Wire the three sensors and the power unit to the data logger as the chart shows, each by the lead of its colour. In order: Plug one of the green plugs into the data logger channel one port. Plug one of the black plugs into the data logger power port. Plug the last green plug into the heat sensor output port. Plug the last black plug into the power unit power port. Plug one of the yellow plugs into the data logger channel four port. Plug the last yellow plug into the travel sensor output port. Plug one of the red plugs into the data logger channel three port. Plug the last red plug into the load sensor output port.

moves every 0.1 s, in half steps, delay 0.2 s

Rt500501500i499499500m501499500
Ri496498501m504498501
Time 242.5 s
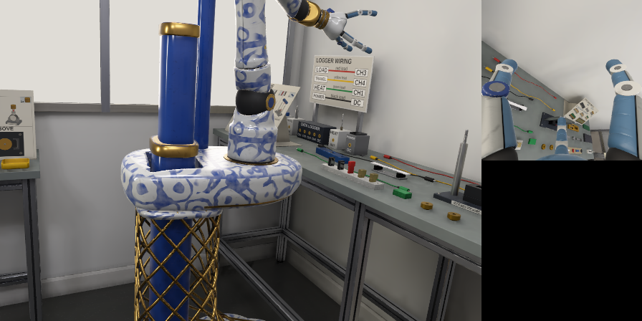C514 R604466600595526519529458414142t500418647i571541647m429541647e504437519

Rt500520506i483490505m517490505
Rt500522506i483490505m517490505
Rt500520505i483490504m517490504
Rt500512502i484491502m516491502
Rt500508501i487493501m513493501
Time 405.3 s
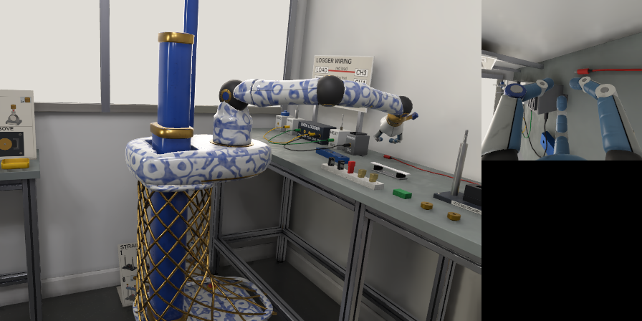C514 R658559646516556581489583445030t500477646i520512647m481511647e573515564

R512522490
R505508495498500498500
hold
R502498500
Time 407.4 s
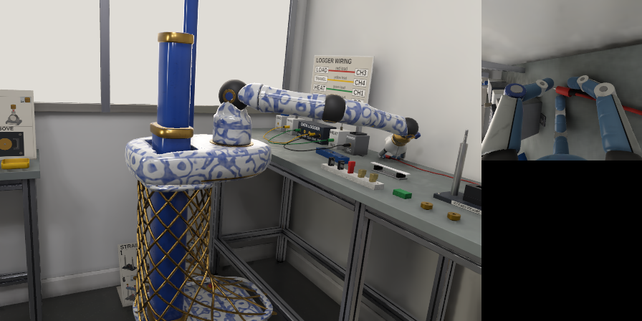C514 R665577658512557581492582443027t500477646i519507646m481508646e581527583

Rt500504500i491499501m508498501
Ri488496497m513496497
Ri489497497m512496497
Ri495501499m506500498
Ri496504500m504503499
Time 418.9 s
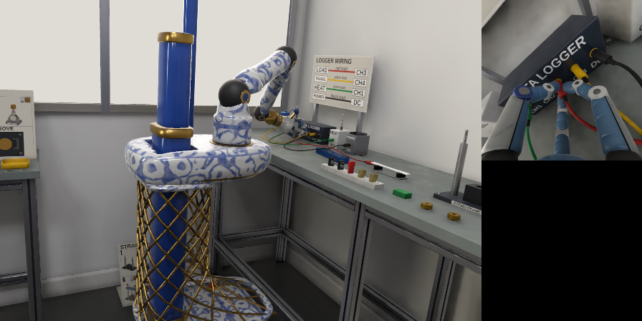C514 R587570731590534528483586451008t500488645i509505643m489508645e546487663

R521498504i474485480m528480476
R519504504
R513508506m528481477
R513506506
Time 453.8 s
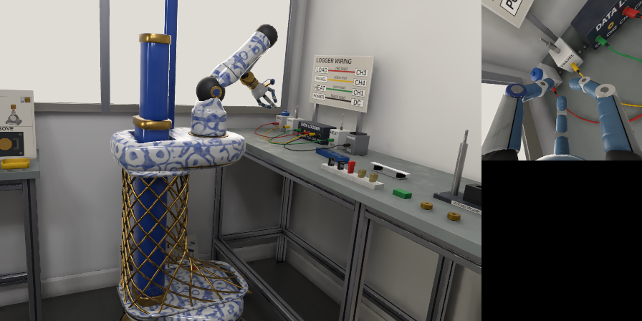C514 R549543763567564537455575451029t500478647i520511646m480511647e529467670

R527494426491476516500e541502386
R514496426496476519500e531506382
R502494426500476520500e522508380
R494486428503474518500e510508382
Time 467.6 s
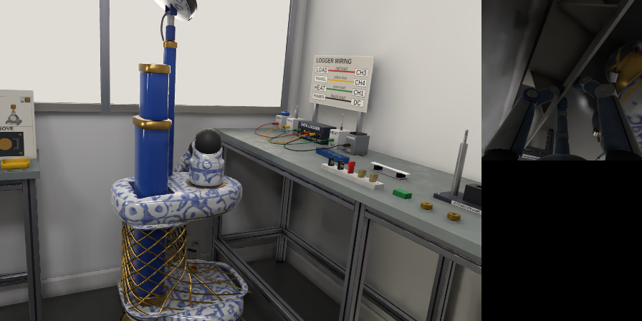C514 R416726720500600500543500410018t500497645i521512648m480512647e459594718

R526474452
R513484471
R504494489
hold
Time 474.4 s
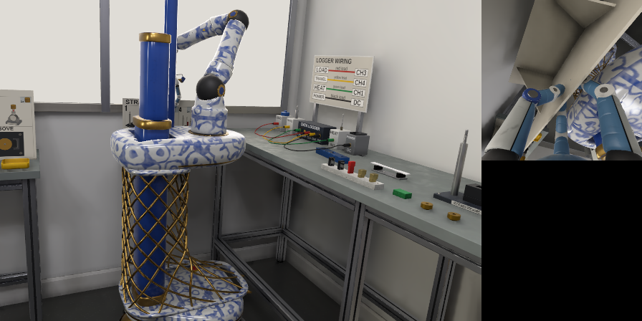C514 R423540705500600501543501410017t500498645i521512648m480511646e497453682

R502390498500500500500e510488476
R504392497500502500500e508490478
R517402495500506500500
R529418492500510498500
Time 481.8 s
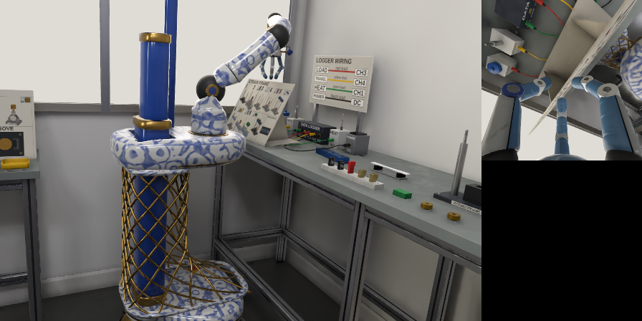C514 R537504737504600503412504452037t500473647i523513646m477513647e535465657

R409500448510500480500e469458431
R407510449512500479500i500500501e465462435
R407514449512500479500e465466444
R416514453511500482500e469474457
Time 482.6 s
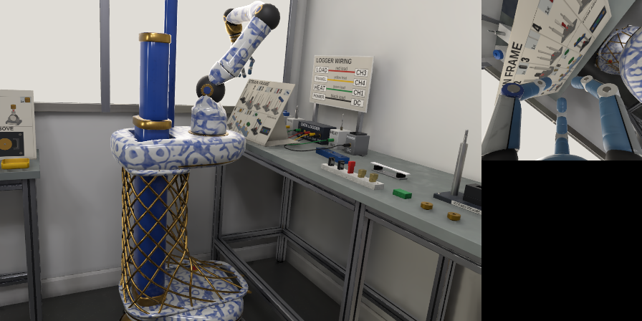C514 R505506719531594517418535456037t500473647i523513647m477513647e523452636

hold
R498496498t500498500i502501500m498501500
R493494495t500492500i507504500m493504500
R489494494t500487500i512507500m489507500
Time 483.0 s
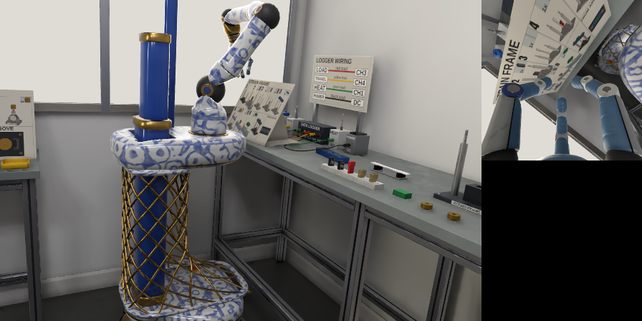C514 R505506719530594517417535455038t500473647i523513647m476513647e523452636

R489494494t500483500i515509500m485509500
R489492494t500485500i514508500m486508500
R489492494
R489494494
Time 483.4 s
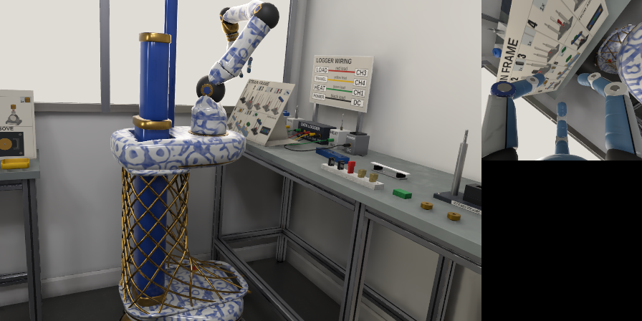C514 R503504718530594517417535455070t500456647i537521647m463522647e522452636

R491496496
R493496497
hold
hold
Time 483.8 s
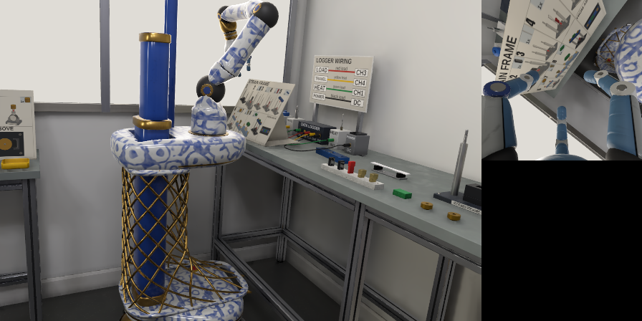C514 R501503717530594517417535455081t500452647i542524647m458524647e522451636

hold
hold
hold
hold
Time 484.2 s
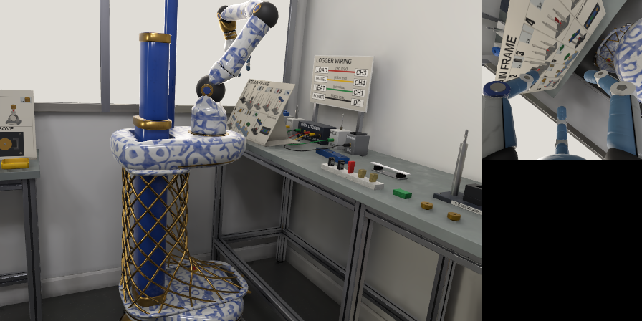C514 R500503717530594517417534455081t500452647i542524647m458524647e522451636

hold
hold
hold
hold
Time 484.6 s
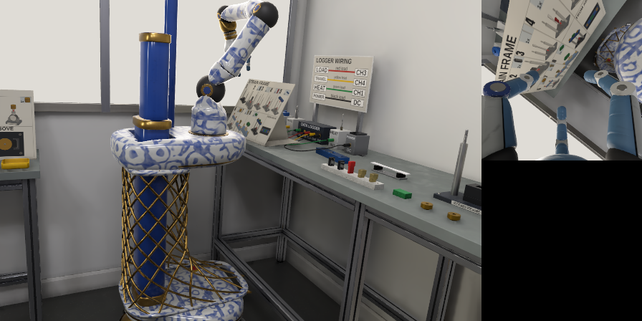C514 R500503717530594517417534455081t500452647i542524647m458524647e522451636

done
